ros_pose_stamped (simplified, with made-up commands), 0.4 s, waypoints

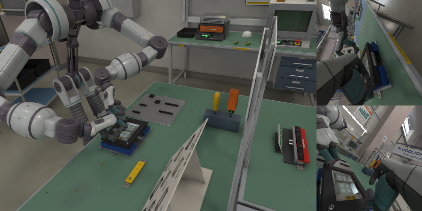R 623 -362 898, 31 48 -82, 44 69 57, 5, tips 24 40 133, 26 76 135, 9 54 93. L 508 -200 871, 62 28 -73, -42 91 -1, 0, tips 24 -46 133, 27 -69 135, 9 -55 85. Base. Camera 1210 -995 1550, -44 73 -51, 87 50 -3
right_pose: {position: {x: 0.6233, y: -0.3623, z: 0.8980}, orientation: {x: 0.266, y: 0.916, z: 0.287, w: 0.085}}
right_gripper: {position: 0.0047}
right_thumb: {thumb_x: 0.0238, thumb_y: 0.0401, thumb_z: 0.1329}
right_index: {index_x: 0.0265, index_y: 0.0760, index_z: 0.1354}
right_middle: {middle_x: 0.0090, middle_y: 0.0544, middle_z: 0.0925}
left_pose: {position: {x: 0.5077, y: -0.2002, z: 0.8708}, orientation: {x: -0.201, y: 0.908, z: 0.076, w: 0.359}}
left_gripper: {position: 0.0000}
left_thumb: {thumb_x: 0.0243, thumb_y: -0.0461, thumb_z: 0.1330}
left_index: {index_x: 0.0273, index_y: -0.0688, index_z: 0.1351}
left_middle: {middle_x: 0.0085, middle_y: -0.0548, middle_z: 0.0848}
base: {forward: 0.0000, left: 0.0000, turn_left: 0.000}

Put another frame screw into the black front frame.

right_pose: {position: {x: 0.6234, y: -0.3616, z: 0.8974}, orientation: {x: 0.266, y: 0.916, z: 0.287, w: 0.085}}
right_gripper: {position: 0.0050}
right_thumb: {thumb_x: 0.0238, thumb_y: 0.0402, thumb_z: 0.1329}
right_index: {index_x: 0.0265, index_y: 0.0760, index_z: 0.1353}
right_middle: {middle_x: 0.0090, middle_y: 0.0545, middle_z: 0.0926}
left_pose: {position: {x: 0.5077, y: -0.2002, z: 0.8688}, orientation: {x: -0.205, y: 0.908, z: 0.075, w: 0.357}}
left_thumb: {thumb_x: 0.0247, thumb_y: -0.0479, thumb_z: 0.1321}
left_index: {index_x: 0.0280, index_y: -0.0674, index_z: 0.1344}
left_middle: {middle_x: 0.0085, middle_y: -0.0548, middle_z: 0.0855}
base: {forward: 0.0003, left: 0.0000, turn_left: 0.000}
